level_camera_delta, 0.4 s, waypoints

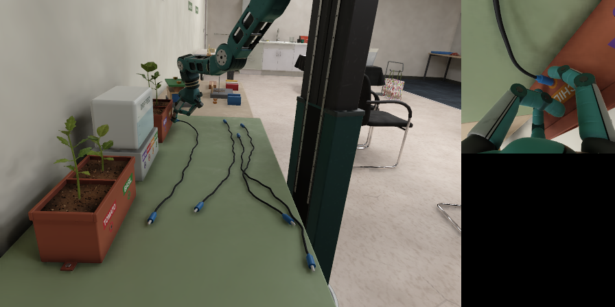R -209 392 1362, -44 90 0, -89 -44 -9, 41, tips 0 30 106, 23 13 154, -25 15 152. Base. Camera 434, 2 37 93, 100 -5 0

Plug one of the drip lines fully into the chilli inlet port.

R512505497500506508498t500500500i500500499m502499500 B500500500
